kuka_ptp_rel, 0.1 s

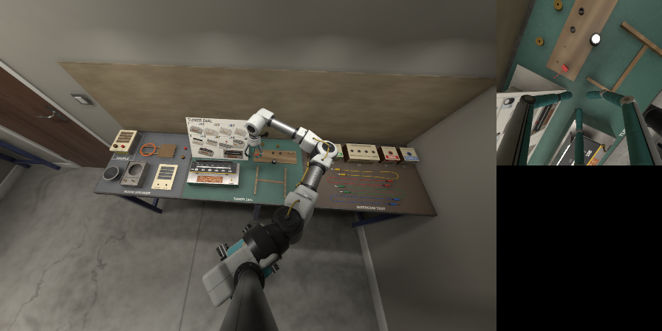R joints 71 72 -70 95 -96 92 62, 486 -398 142, 0 1 -100, -77 64 1, 34, tips 0 -24 199, 20 12 199, -20 12 199. Torso joints 436. Base. Head -35 62. Camera 34 -47 1080, 38 -26 -89, -57 -82 0

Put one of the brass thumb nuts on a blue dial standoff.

PTP_REL {A1 -1.05, A2 0.74, A3 0.00, A4 -3.16, A5 0.07, A6 -1.39, A7 -3.82}
GRIP(34.7)
